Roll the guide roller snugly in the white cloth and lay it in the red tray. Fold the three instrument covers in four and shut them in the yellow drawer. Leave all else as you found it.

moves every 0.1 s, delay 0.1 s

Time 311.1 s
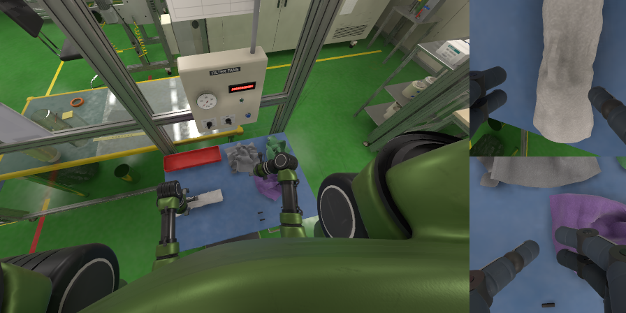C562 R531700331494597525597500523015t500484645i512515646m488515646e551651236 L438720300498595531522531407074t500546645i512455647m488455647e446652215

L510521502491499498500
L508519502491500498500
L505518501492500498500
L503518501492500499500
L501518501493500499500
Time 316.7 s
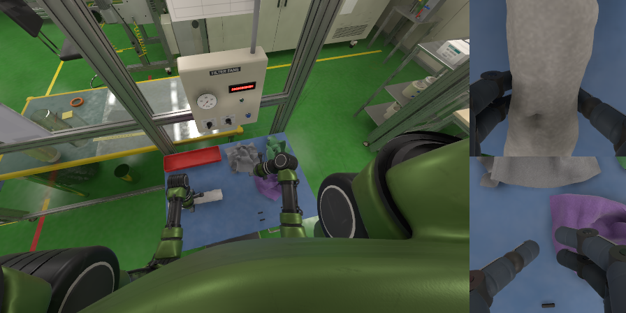C562 R531700331494597525597500523015t500484645i512515646m488515646e551651235 L441729301500599516523516404034t500524643i512473646m488473646e445654225

hold
L500497504502500500500
L499495509504500501500
L498493513506500501500
L498493514506500501500
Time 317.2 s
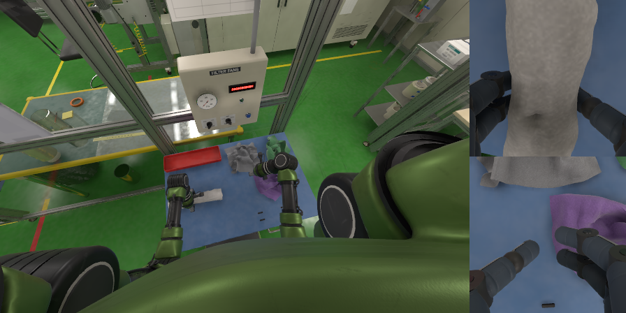C562 R531700331494597525597500523015t500484645i512515646m488515646e551651235 L441729303499598518523518404034t500524643i512473646m488473646e445654225

L498493515506500501500
L498494517505500501500
L497495520504500501500
L497496523
L497497525
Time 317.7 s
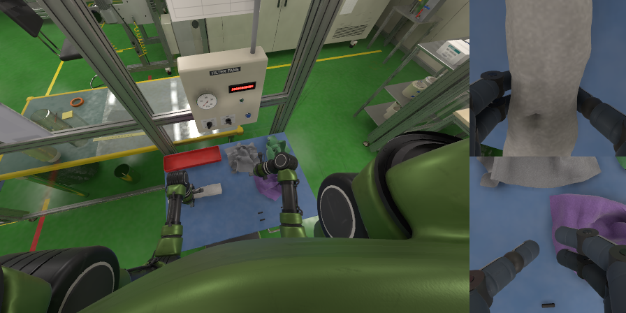C562 R531700331494597525597500523015t500484645i512515646m488515646e551651235 L440727310498597525523525406034t500524643i512473646m488473646e444654229

L497498526499500500500
L497498527
L496499528
L496499528
L496499527499500500500
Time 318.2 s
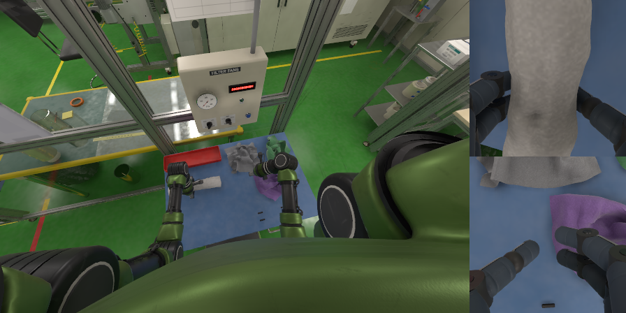C562 R531700331494597525597500523015t500484645i512515646m488515646e551651235 L439727322498597525523524406034t500524643i512473646m488473646e443654241

L497498527
L497498527
L497499526499500499500
L497500524
L497502520498500499500
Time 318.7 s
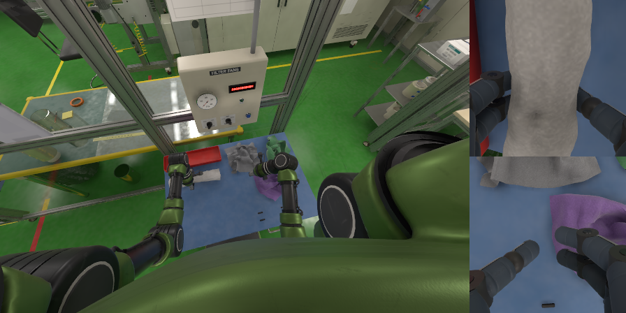C562 R531700331494597525597500523015t500484645i512515646m488515646e551651235 L437727333498597523523523405034t500524643i512473646m488473646e442652254

L497503516497500499500
L498505511495500499500
L498506506495500499500
L499506502495500499500
L500505499
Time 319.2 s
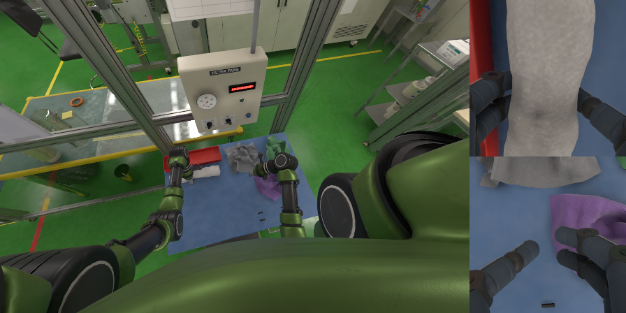C562 R532700331494597525597500523015t500484645i512515646m488515646e551651235 L436729339499598517523517404034t500524643i512473646m488473646e441649264

L501505497497500499500
L501505495498500499500
L501505494498500499500
L501505494498500499500
L502505494497500499500
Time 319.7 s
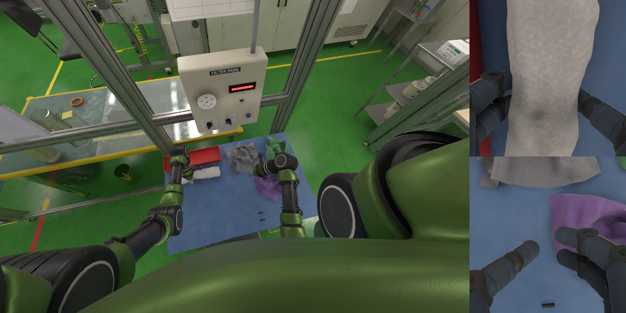C562 R532700331494597525597500523015t500484645i512515646m488515646e551651235 L436733338501599513523513404034t500524643i512473646m488473646e441648265

L502505494
L502505494498500500500
L501504494498500500500
L501502496
L500500498
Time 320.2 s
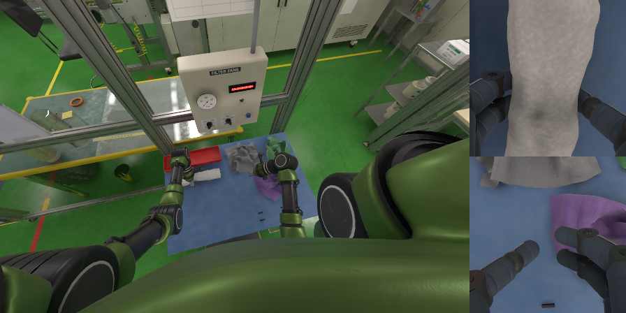C562 R531700331494597525597500523015t500484645i512515646m488515646e551651235 L437735336501599510523509403034t500524643i512473646m488473646e441648266

hold
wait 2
L500499499
L500500499t500470486
L500501499
L500501499
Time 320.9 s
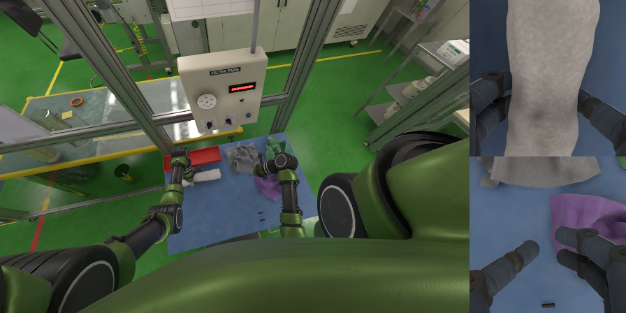C562 R532700331494597525597500523015t500484645i512515646m488515646e551651235 L437736335501600509523509403034t500524643i512473646m488473646e440648267

hold
L500500498
L500501498
hold
L501501499
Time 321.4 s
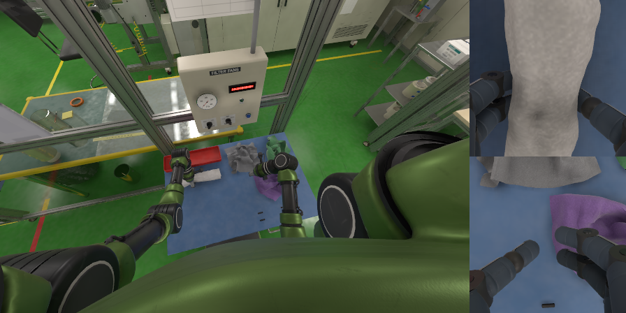C562 R531700331494597525597500523015t500484645i512515646m488515646e551651235 L437737335501600510523509403034t500524643i512473646m488473646e440648267

L501500499
hold
L500500499
hold
hold
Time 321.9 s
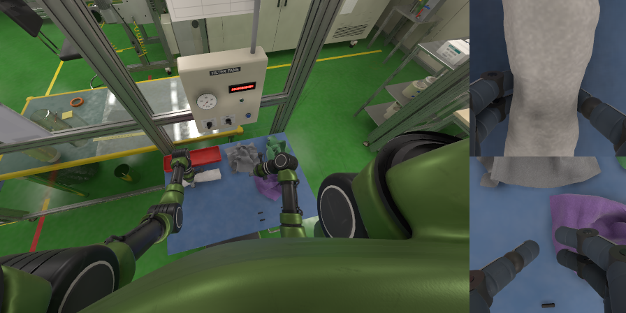C562 R531700331494597525597500523015t500484645i512515646m488515646e551651235 L437737335501600509523509403034t500524643i512473646m488473646e440648267

hold
L500499499t500470487
Lt500481493i500518495m500517495
Lt500504501i500498500m500497500
Lt500520502i500484500m500483500
Lt500523502i500481500m500481500
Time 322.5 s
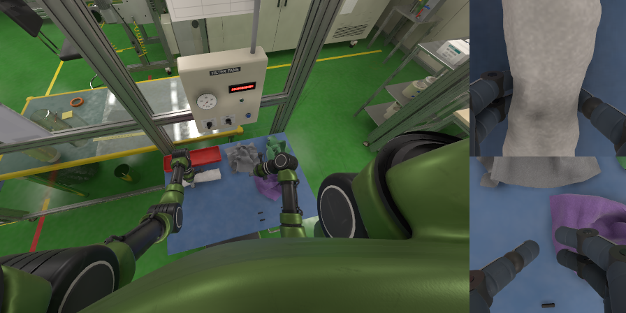C562 R531700331494597525597500523015t500484645i512515646m488515646e551651235 L437738335501600510523509403042t500529645i512470647m488470646e440648267

L500499499t500522501i500482500m500483500
Lt500515500i500492500m500492500
Lt500510499i500498500m500498500
Li500501500
hold
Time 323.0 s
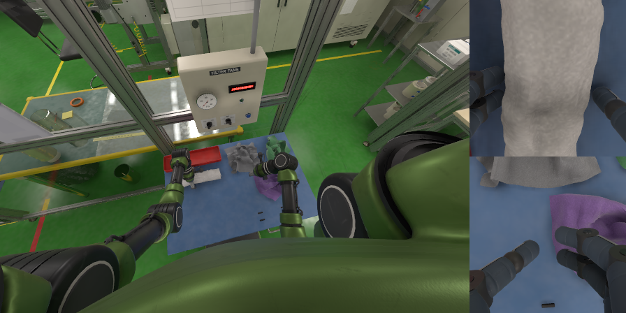C562 R531700331494597525597500523015t500484645i512515646m488515646e551651235 L437737336501600509523509403081t500552645i512454647m488454647e440647268

Lt500501500
Lt500498500
Lt500497501
Lt500496501
Lt500495501
L500500499500500500500t500495500
L500499498499500500500t500494500
L501499497498500499500t500495500
L501498495498500499500
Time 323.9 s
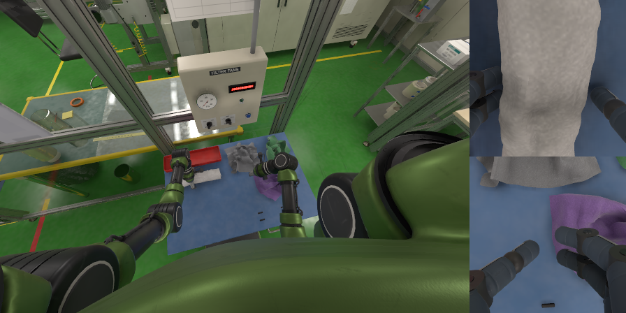C562 R531700331494597525597500523015t500484645i512515646m488515646e551651235 L437737335502600508523508403075t500547645i512455647m488454647e440647268

L502498493t500499500
L502498491499500500500t500501500
L502499490
L502499489
L502499489
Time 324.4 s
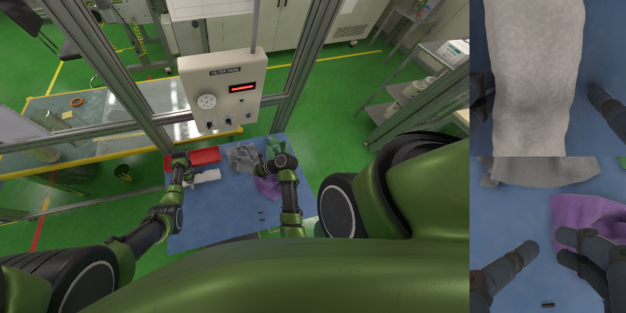C562 R531700331494597525597500523015t500484645i512515646m488515646e551651235 L438737332502600506523505403074t500546645i512454647m488454647e441648266

L503499489
L503500489
L503500489
L503500488
L503499489
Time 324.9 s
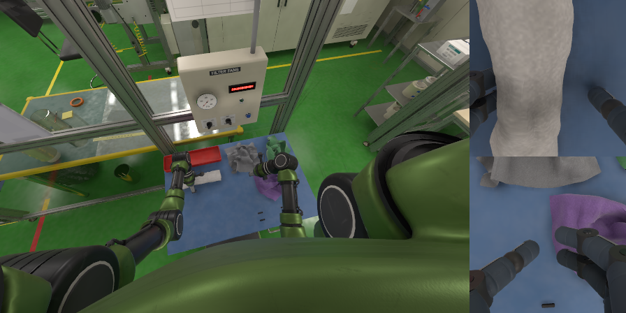C562 R531700331494597525597500523015t500484645i512515646m488515646e551651235 L439737328502600506523505403075t500546645i512454647m488454647e441650260

L503499489
L502500489i500502500
L502500489
L502500489
L502500490
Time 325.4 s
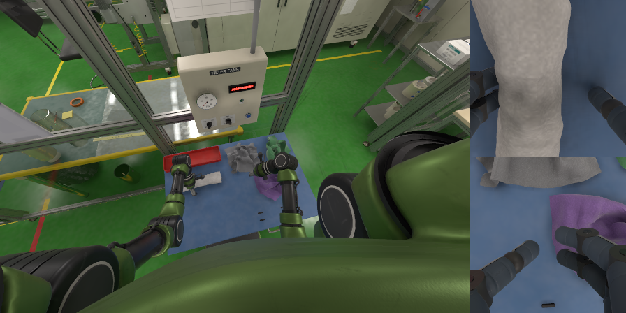C562 R531700331494597525597500523015t500484645i512515646m488515646e551651235 L440737323502600506523505403075t500546645i512454647m488454647e442651256

hold
Li500503499
Li500502500
Li500501500
Li500499500
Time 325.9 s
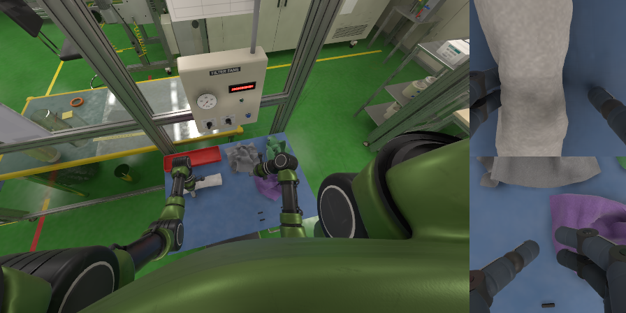C562 R531700331494597525597500523015t500484645i512515646m488515646e551651235 L440737322502600506523505403074t500546645i512456646m488454647e442652255

R500500499 L500499499501500500500t500496500i500505500m500504500
R496501499 L500494500504500501500t500489500m500512500
R491503500 L499488501507500502500i500505500m500511500
R485505500 L498482501510500502500t500495500i500505500m500505500
R480506500 L496478501511500502500t500497500i500505500m500503500
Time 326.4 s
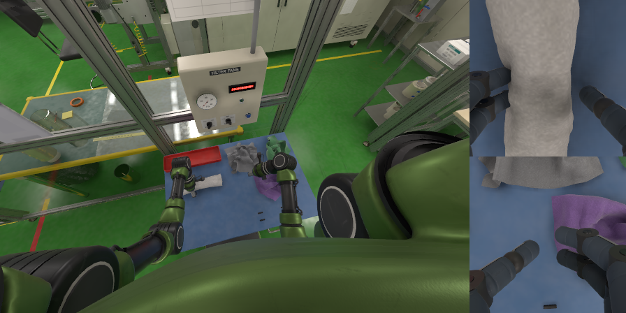C562 R529701331494597525597500523015t500484645i512515646m488515646e552651235 L440734323501599512523512403057t500537645i512461646m488464647e442653250

R475508499 L495476499512500501500i500505500m500502500
R471508499 L493475498513500501500t500496500i500502500m500503500
R467510499 L490475497514501501500t500488498i500507499m500509499
R465510499 L486476495513501501500t500499500i500501500m500501500
R461511499499500500500 L480480493511501501500t500503500i500501500m500499500
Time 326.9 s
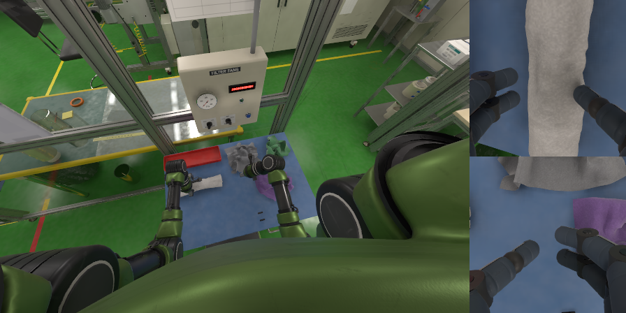C562 R517704332494597525597500523015t500484645i512515646m488515646e556652237 L436724323499595530522530407043t500529645i512467646m488470646e443654237

R458511500497500500500 L475484490508500500500
R454511500495500500500 L469488488506500499500
R453512500495500499500 L464490486505501499500
R452512500495500499500 L462492485505501499500
R451511499495500499500 L461493484504501500500
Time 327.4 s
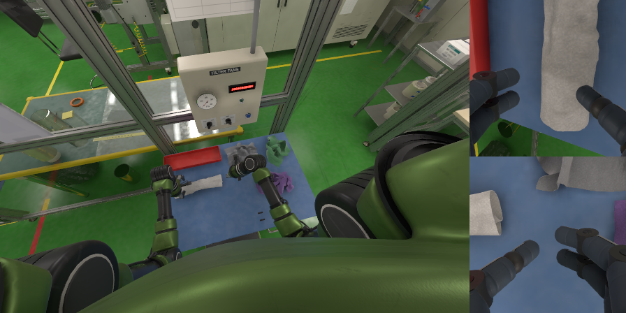C562 R498710332496598520597499523015t500484645i512515646m488515646e557653248 L424718318501592539522538410051t500535645i512467646m488467646e445654230

R451511499494500499500 L461493483504501500500
R451511499494500499500 L461492484504501500500
R452511499494500500500 L462493484504501499500
R452511500495500500500 L464494485504500499500
R454510499495500500500 L468495485504500500500
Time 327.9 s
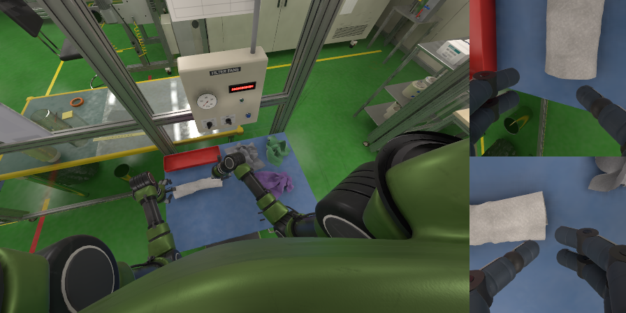C562 R478715332498599511597500523015t500484645i512515646m488515646e550654261 L408716312503589545521543412051t500535645i512467646m488467646e447654229

R454510499495500499500 L473495485503500500500
R456509498495500499500 L479496486
R456508498496500500500 L483497487501500500500
R458507498496500500500 L487499488
R458506498496500500500 L489499488501500501500
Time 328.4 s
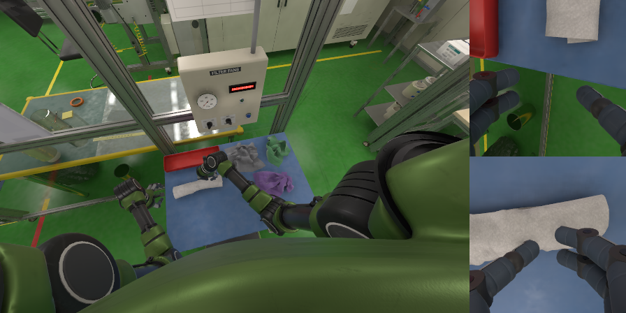C562 R459719331499600505597500523015t500484645i512515646m488515646e538652272 L398714307503588548521546414051t500535645i512467646m488467646e448654229

R459506498496500499500 L491500488
R460506497496500500500 L491499488501500501500
R472504497
L497499495
R497500499500500500500
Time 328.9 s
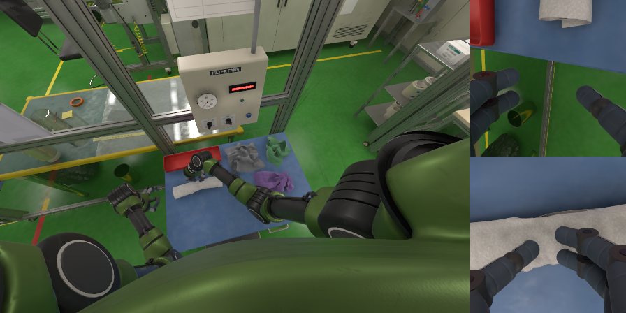C562 R445721330500600500597500523015t500484645i512515646m488515646e527648280 L395714303503587549521547414051t500535645i512467646m488467646e449654228

hold
hold
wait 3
R501499500
hold
hold
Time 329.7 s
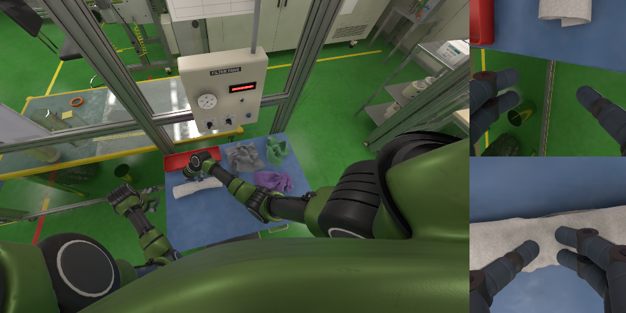C562 R445721331500600500597500523015t500484645i512515646m488515646e527648280 L395714303503587548521547414051t500535645i512467646m488467646e449654228

R495505498
R489510496
R486513495
R489512496
R494510497
R498508498
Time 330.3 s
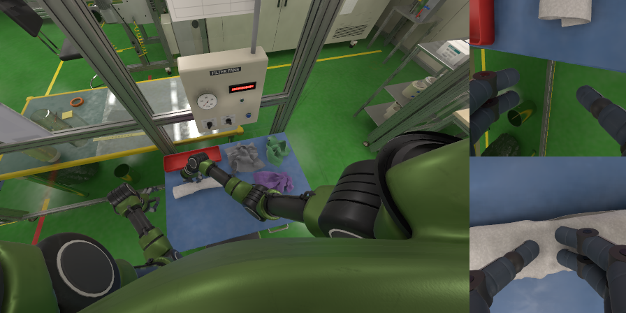C562 R441726329501600500597499523015t500484645i512515646m488515646e523647282 L395714303503587548521547414051t500535645i512467646m488467646e449654228

hold
R501502499500500501500
hold
hold
hold
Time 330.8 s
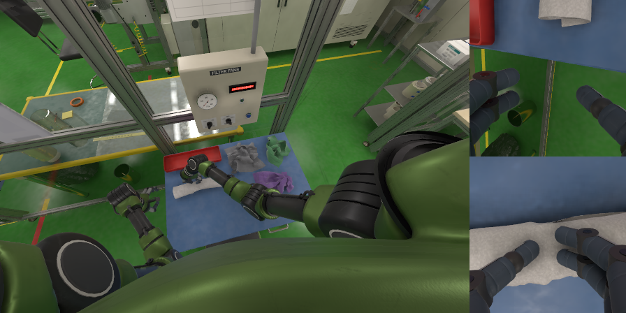C562 R440727329500600500597500523015t500484645i512515646m488515646e523647282 L395714303503587548521547414051t500535645i512467646m488467646e449654228

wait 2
R501501499
R501502499
R501503499
R501502500
R502503500m500500501
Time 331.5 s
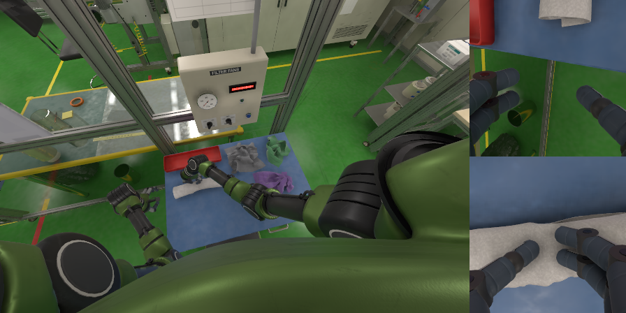C562 R440728329500600500597500523014t500484645i512515646m488514646e522646282 L395714303503587549521547414051t500535645i512467646m488467646e449654228

hold
hold
R501502498m500502501
hold
Rm500502502
R502502498m500502502
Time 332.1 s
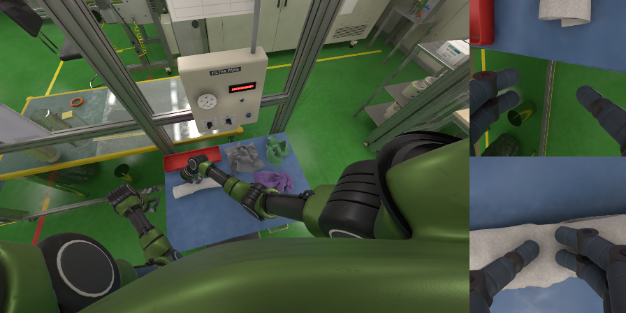C562 R440728330500600500597500523014t500484645i512515646m488514646e522646282 L395714303503587548521547414051t500535645i512467646m488467646e449654228

R503502496m500502502
R503502493
R504503490
R504503489
R504503488m500503501
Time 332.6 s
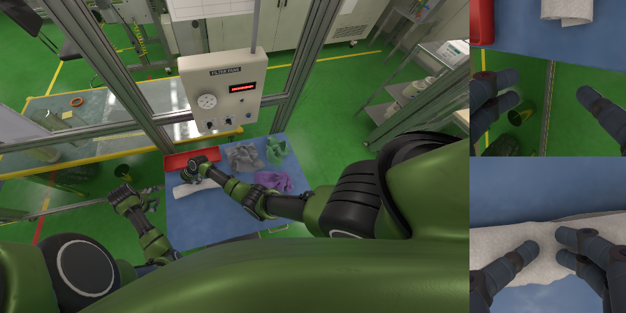C562 R441728328500600500597500523014t500484645i512515646m488514646e523647281 L395714303503587549521547414051t500535645i512467646m488467646e449654228

R504504488
R504504488m500503502
R504504488m500503502
R504504488
R504504488
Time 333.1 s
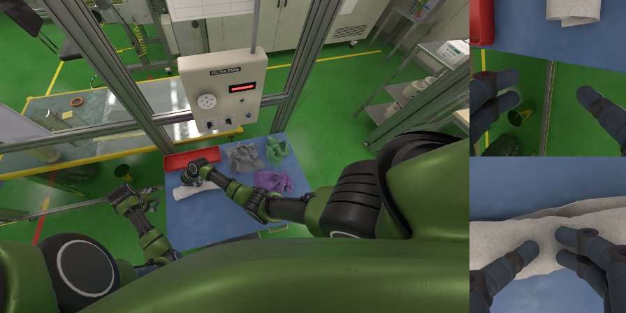C562 R441728324500600500597500523014t500484645i512515646m488515646e525648279 L395714303503587549521547414051t500535645i512467646m488467646e449654228

R504504488
R504504488m500503503
R504504489
R504505489m500503503
R505505489t500500501
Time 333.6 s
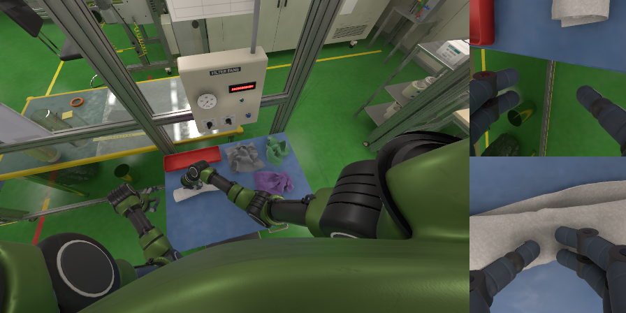C562 R442728320500600500597500523014t500484645i512515646m488515647e528650276 L395714303503587549521547414051t500535645i512467646m488467646e449654228

R505505488t500499501
R505505488m500503501
R505505489
R505505489
R505505488t500497501m500500499
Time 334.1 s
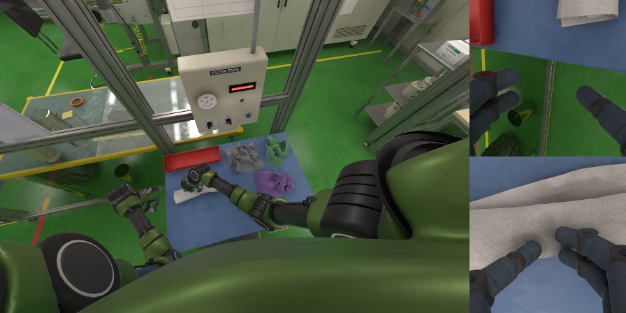C562 R443728316499600500597501523014t500486645i512514646m488518648e530651273 L395714303503587549521547414051t500535645i512467646m488467646e449654228

R505504488t500497502m500498499
R505504488t500496502i500501501m500498498
R504504490m500498499
Ri500502502
hold
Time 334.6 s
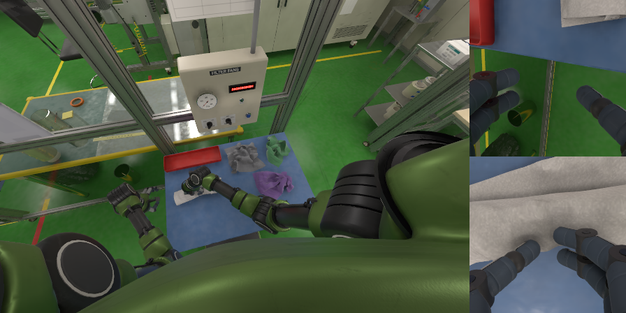C562 R444728312499600500597500523014t500484646i512513645m488515647e532651271 L395714303503587549521547414051t500535645i512467646m488467646e449654229

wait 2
Ri500504503
R501501501
R500497504i500505503
R499495508
R498495512t500501499i500505502
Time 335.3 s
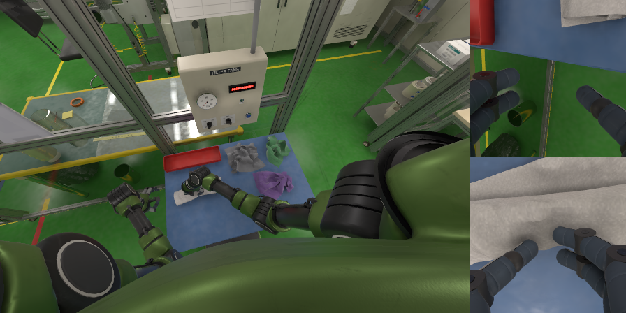C562 R444727313500600500597500523016t500482647i512515648m488515647e532651272 L395714303503587548521547414051t500535645i512467646m488467646e449654228

R497497513
R498501512500499500500t500502499i500501500
R498504509i500498499
R500505505i500497498
R500505502
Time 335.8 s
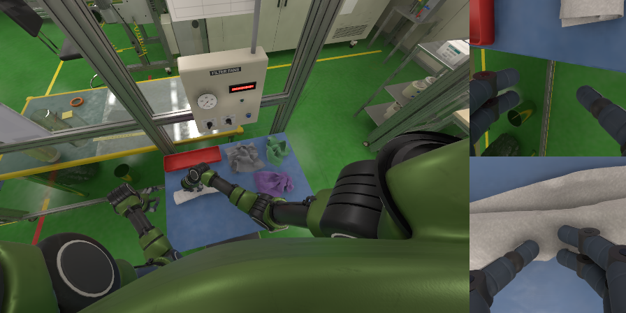C562 R443727318500600500597500524015t500484646i512517648m488515647e529650275 L395714303503587548521547414051t500535645i512467646m488467646e449654228

hold
hold
hold
hold
hold
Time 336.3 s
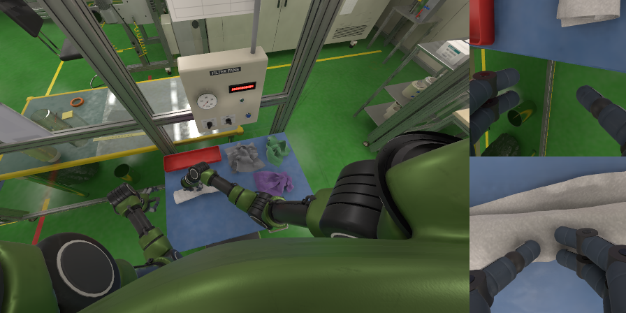C562 R443728319500600500597500524013t500484645i512515647m488515646e528650275 L395714303503587549521547414051t500535645i512467646m488467646e449654228

R502502499t500499501
Rm500501501
hold
R502502499
hold
Rt500498500
hold
Rm500502500
hold
Rt500499501
R502501499m500502501
Rm500502501
hold
R502502497
